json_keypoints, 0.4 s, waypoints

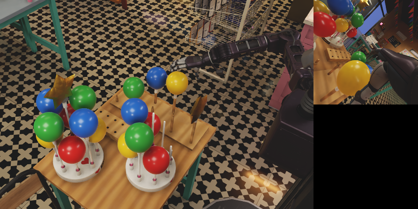R 551 -183 279, 34 17 -92, 73 57 38, 81, tips 13 -28 92, 18 107 93, 3 107 94, -11 107 91, -25 101 75. Base. Camera 110 759 1204, 35 -58 -74, -83 -56 4
{"arm": {"points": [510.0, -203.6, 389.4, 514.8, -212.1, 259.7, 588.0, -154.4, 297.6], "thumb": [12.6, -28.1, 92.3], "index": [17.6, 106.8, 92.8], "middle": [3.2, 106.7, 93.9], "ring": [-10.6, 107.3, 90.7], "little": [-24.6, 100.9, 74.9]}, "base": [0.0, 0.0, 0.000]}

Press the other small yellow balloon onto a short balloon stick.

{"arm": {"points": [518.4, -199.3, 370.4, 523.1, -207.9, 240.6, 596.3, -150.3, 278.4], "thumb": [12.6, -25.7, 94.6], "index": [17.6, 103.2, 95.2], "middle": [3.2, 104.3, 96.2], "ring": [-10.6, 104.3, 92.7], "little": [-23.6, 100.9, 74.9]}, "base": [0.1, -0.1, 0.000]}
